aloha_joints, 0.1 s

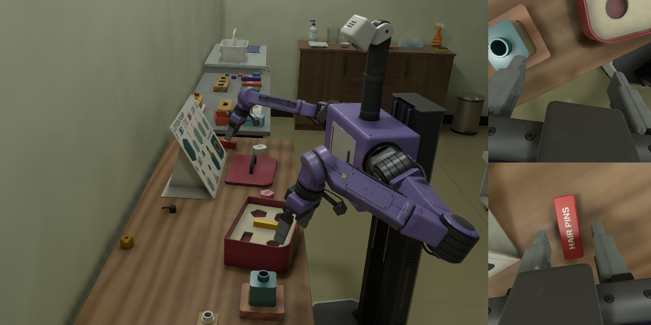R joints 129 116 62 99 -85 -93 48, 375 -676 839, 32 -22 -92, -58 -82 0, 48. L joints 150 98 52 129 -38 -117 25, 385 336 961, 18 -23 -96, -77 -64 1, 94. Torso joints 644. Base. Camera 724 1369 1617, -18 -90 -40, -98 19 3
[2.625, 1.715, 0.900, 2.248, -0.660, -2.041, 0.439, 1.00, 2.244, 2.031, 1.080, 1.722, -1.481, -1.628, 0.845, 0.51, 0.644, 0.000, 0.000, 0.000]

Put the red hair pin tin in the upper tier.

[2.625, 1.711, 0.897, 2.246, -0.659, -2.037, 0.428, 1.00, 2.248, 2.008, 1.015, 1.680, -1.511, -1.543, 0.815, 0.51, 0.644, 0.000, 0.000, 0.000]
